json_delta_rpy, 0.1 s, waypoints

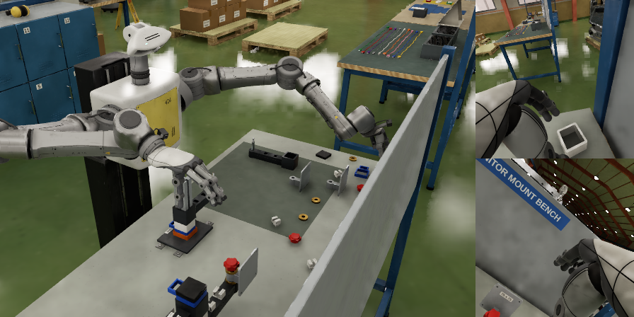R 586 -408 345, 45 -6 -89, 89 1 45, 104, tips 9 -10 133, 25 112 135, 6 113 135, -11 113 131. L 811 503 102, 42 8 -90, 19 -98 0, 61, tips 12 -12 134, 25 -90 136, 7 -90 136, -11 -43 72. Base. Camera 1091 -1094 940, -44 75 -50, 86 51 1

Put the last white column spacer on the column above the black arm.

{"right": {"position": {"x": -0.8, "y": -0.2, "z": 0.2}, "thumb": {"thumb_x": 0.0, "thumb_y": 0.1, "thumb_z": 0.0}, "index": {"index_x": 0.0, "index_y": -0.1, "index_z": 0.0}, "middle": {"middle_x": 0.0, "middle_y": -0.1, "middle_z": 0.0}, "ring": {"ring_x": 0.0, "ring_y": -0.1, "ring_z": 0.0}}, "left": {"position": {"x": 17.4, "y": 12.5, "z": -18.3}, "rotation": {"roll": 0.2, "pitch": 0.0, "yaw": -1.8}, "thumb": {"thumb_x": -0.3, "thumb_y": -0.3, "thumb_z": -0.1}, "index": {"index_x": 0.2, "index_y": 0.6, "index_z": 0.2}, "middle": {"middle_x": -0.1, "middle_y": -0.2, "middle_z": -0.5}, "ring": {"ring_x": 0.0, "ring_y": 0.7, "ring_z": -0.6}}, "base": {"forward": -0.1, "left": -0.2, "turn_left": 0.0}}
